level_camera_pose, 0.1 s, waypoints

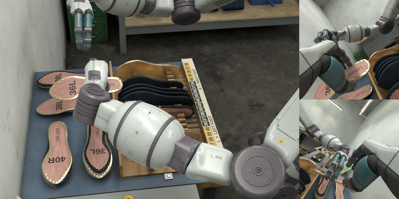R -197 759 1134, 6 76 -65, 10 -65 -75, 36, tips 21 30 153, 30 86 154, 6 86 154. L -151 849 1048, -8 81 58, 8 59 -81, 47, tips 22 -23 153, 30 -90 154, 6 -91 154. Base. Camera 993, 0 66 75, 100 -1 0
R451690534506576435510435425036t500500500i500500500m500500500 L462712512492581558508559419047t500500500i500500500m500500500 B500500500

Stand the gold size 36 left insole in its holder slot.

R449689517505571430509430430036 L472705504491568572507573432032t501479496i500513498m500508498
